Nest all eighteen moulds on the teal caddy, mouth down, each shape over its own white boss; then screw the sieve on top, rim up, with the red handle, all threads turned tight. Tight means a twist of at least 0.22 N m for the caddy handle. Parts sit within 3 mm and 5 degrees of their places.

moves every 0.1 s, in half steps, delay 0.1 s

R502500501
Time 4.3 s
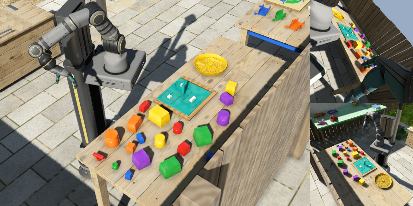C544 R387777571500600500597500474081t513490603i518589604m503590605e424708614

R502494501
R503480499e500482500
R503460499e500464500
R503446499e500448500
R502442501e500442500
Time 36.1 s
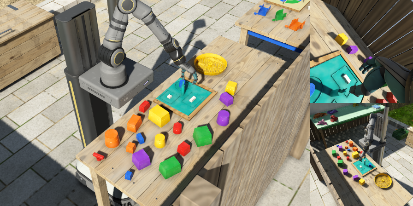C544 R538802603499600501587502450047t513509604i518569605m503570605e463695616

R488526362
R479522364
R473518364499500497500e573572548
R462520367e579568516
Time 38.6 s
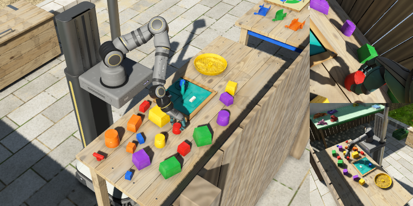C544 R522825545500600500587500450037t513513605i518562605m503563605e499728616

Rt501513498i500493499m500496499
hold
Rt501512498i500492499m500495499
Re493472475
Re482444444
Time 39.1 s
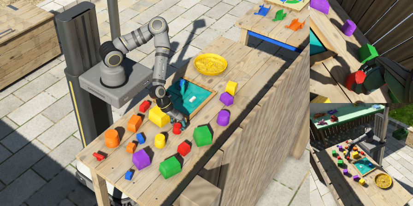C544 R522825545500600500587500450034t513515604i518561605m503563605e499728616

Re470424420
Re463422409
Re457430407
Re455440409
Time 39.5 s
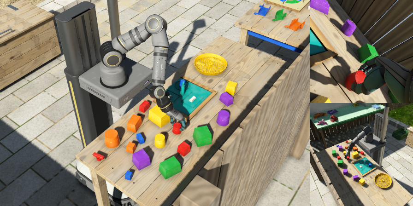C544 R522825545501600500587500450034t513515604i518561605m503563605e495718606

Re453450414
Re454460419
Re455468423
Re455476428
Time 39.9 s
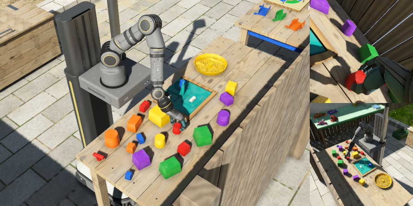C544 R522825545500600500587500450034t513515604i518561605m503563605e488710592

Re456480432
Re457486436
R501500498e458490441
R501480498e451480462
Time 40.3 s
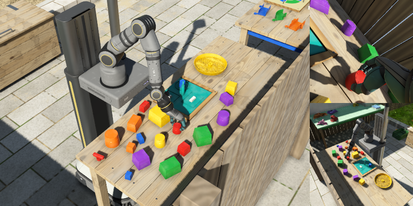C544 R522825545500600500587500450034t513515604i518561605m503563605e481706581

R500450500e442464491
R511424518499500497500e441452528
R524412545496500492500
R540422575493500489500
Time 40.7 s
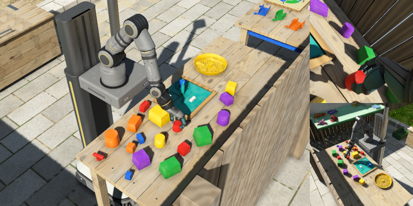C544 R522819546501600500587499450034t513515604i518561605m503563605e473701578

R552436598492500485500
R555450613492500485500
R554456623492500485500
R547460627493500487500
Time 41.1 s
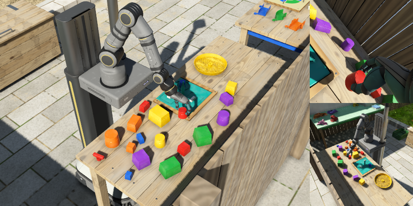C544 R530808559507600496586491450034t513515604i518561605m503563605e469696591

R540458629495500490500
R530460633
R521458634
R510460637502500501500
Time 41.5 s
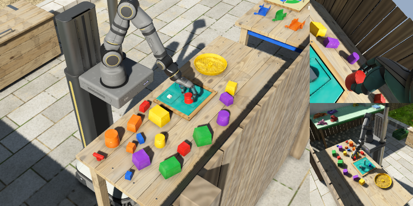C544 R537802580514599492586484451034t513515604i518561605m503563605e465694603

R502460637505500506500
R490460635505500510500
R482462635509500513500
R473470634510500516500
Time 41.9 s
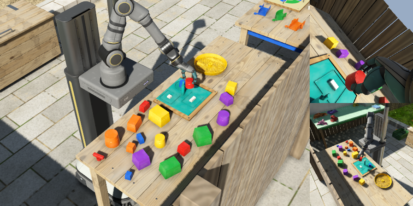C544 R538795601513599493586485451034t513515604i518561605m503563605e459692607

R468486632511500518500
R469524614511500518500
R474566586508500515500
R484592552505500510500
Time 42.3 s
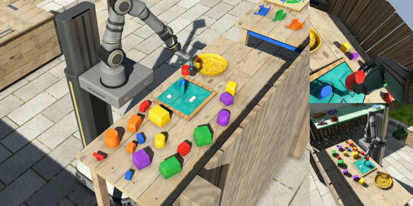C544 R534792622504600498587495450034t513515604i518561605m503563605e457692610

R492598525
R495578509
R497550501
R499524497
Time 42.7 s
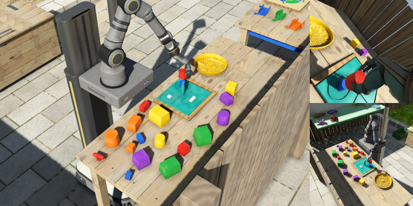C544 R532807629500600499587500450034t513515604i518561605m503563605e466697618

hold
hold
hold
R503510499503500499500
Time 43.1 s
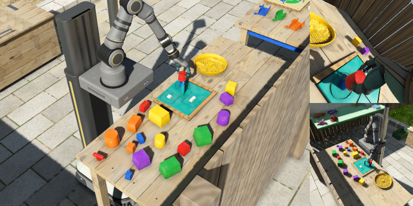C544 R531810629500600500587500450034t513515604i518561605m503563605e467698620

R503522499503500497500
R503542499
R500558500e526534544
R500560500
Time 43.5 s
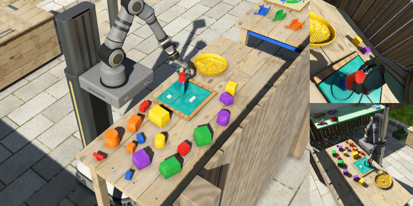C544 R532813629501600501587500450034t513515604i518561605m503563605e469700622

R501552498
R499534497
R498518499
hold
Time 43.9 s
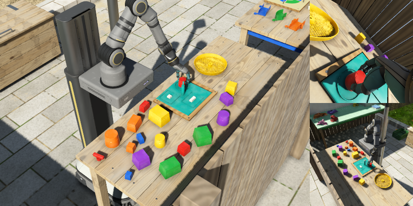C544 R532821630501600501587499450034t513515604i518561605m503563605e473705628

hold
R501500498
R501502496t500509499i499494499m501496499
Rt500503500i500498500m500499500
Rt500499500i500501500m500501500
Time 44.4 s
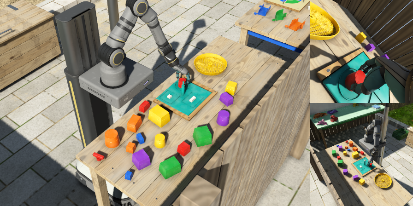C544 R532822630501600501587499450034t513515604i518561605m503563605e473706629

Rt500499500i500501500m500502500
Rt500498500i500502500m500502500
Rt500498500i500503500m500503500
Rt500497500
Rt500499500i500504500m500502500
hold
